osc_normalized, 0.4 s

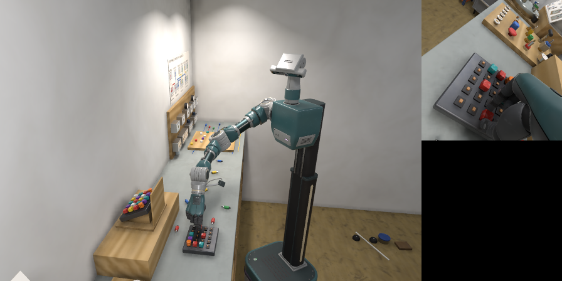R 632 161 43, 0 -1 -100, 54 84 -1, 5, tips 16 33 124, 16 60 126, 7 45 63, -10 42 56, -22 41 51. Base. Camera 1004 1094 866, -38 -84 -39, -91 42 0

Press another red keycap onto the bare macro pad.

[0.000, 0.000, 0.000, 0.000, 0.000, 0.000, 0.88, -0.011, -0.113, 0.037, -0.015, 0.112, 0.038, 0.000, 0.000, 0.000, 0.002, -0.006, 0.002, 0.000, 0.000, 0.000, 0.000, 0.000, 0.000]
